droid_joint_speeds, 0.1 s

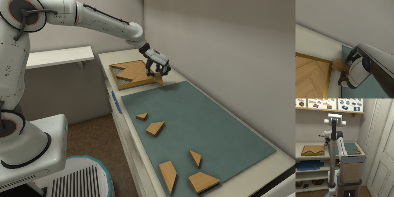R joints -21 27 85 -48 49 49, 751 186 911, 2 1 -100, 94 -33 1, 22, tips 24 37 155, 24 96 157, 9 64 89, -15 60 80, -31 60 73. Torso joints 404. Base. Camera 398 -493 1326, 31 73 -61, 92 -39 0

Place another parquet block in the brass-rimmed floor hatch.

[-0.52, 0.10, -0.19, -0.35, 0.72, 0.55, 0.95, 0.000, 0.000, 0.000, 0.000, 0.000, 0.000, 0.000, 0.000, 0.000, 0.000, 0.000, 0.000, 0.000, 0.000, 0.000, 0.000, 0.000, 0.000, 0.00]
